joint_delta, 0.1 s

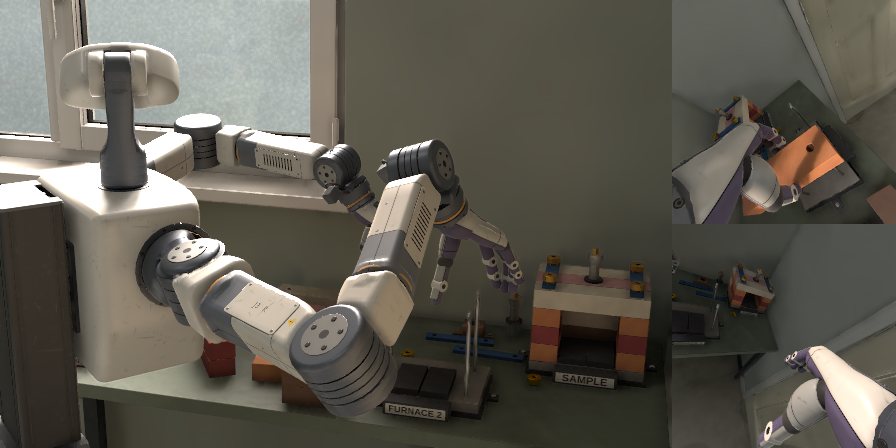R joints 110 89 -75 125 -92 88 -145, 420 -381 373, 0 0 -100, 100 0 0, 96, tips 15 -12 123, 21 106 124, 4 106 125, -13 107 122, -28 104 102. L joints 99 35 -97 101 85 -53 22, 568 38 238, -1 0 -100, -68 74 1, 48, tips 16 -16 124, 23 -78 125, 6 -78 125, -10 -42 56, -22 -41 51. Torso joints 702. Base. Camera -459 -1431 896, 50 81 -30, 85 -53 0

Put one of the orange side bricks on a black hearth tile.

R499501499501500499500500t500500500 L500499493504491505501485t504459486i498522495m500522493r500500501l500500500 T501 B500500500
